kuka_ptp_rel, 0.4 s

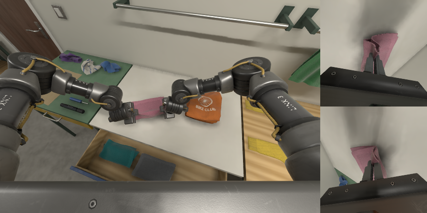R joints 80 9 -114 96 -51 -39 69, 549 -27 921, 47 17 -87, -86 -14 -49, 5. L joints 84 23 -124 111 -45 -46 84, 522 152 919, 50 -10 -86, 86 14 49, 5. Torso joints 867. Base. Head 0 54. Camera 123 0 1553, 58 0 -81, 0 -100 0

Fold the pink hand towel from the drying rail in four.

R: PTP_REL {A1 -3.22, A2 1.25, A3 -2.36, A4 2.98, A5 4.10, A6 -6.17, A7 -2.43}
R: GRIP(2.5)
L: PTP_REL {A1 -4.43, A2 -2.63, A3 -0.82, A4 1.46, A5 -2.81, A6 -8.22, A7 5.90}
L: GRIP(0.0)
